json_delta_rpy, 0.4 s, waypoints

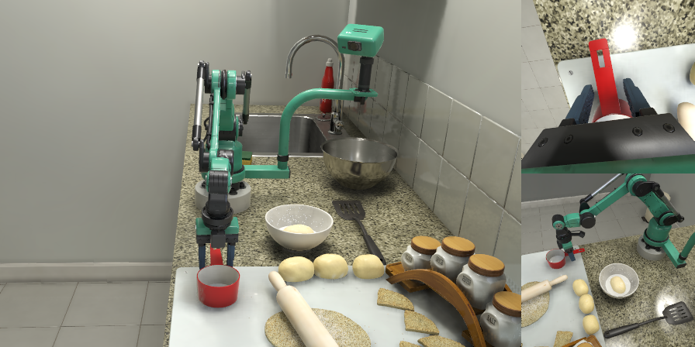R 380 -24 47, -14 -1 -99, -6 100 0, 42. Camera 1301 -46 590, -93 10 -36, 9 99 4

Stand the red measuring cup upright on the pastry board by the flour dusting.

{"arm": {"position": {"x": 0.1, "y": 0.0, "z": 41.0}, "rotation": {"roll": 0.0, "pitch": 0.1, "yaw": 0.0}, "grip": 1.00}}
